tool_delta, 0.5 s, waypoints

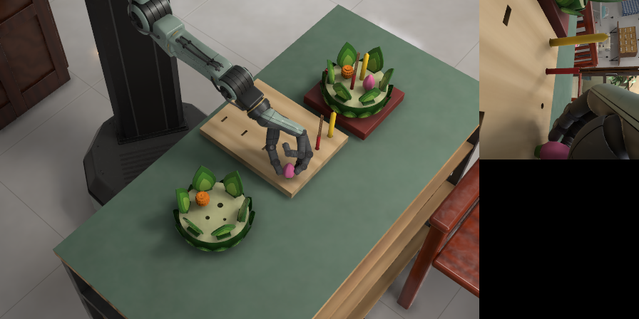R 118 1421 988, 6 70 -71, 100 0 9, 26, tips 20 32 149, 31 78 150, 8 76 150, -14 48 79. Base. Camera 1480, -1 81 58, 100 1 0

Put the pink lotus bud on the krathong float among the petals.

R477500478500500500484t501518496i499493498m500491497r500500494
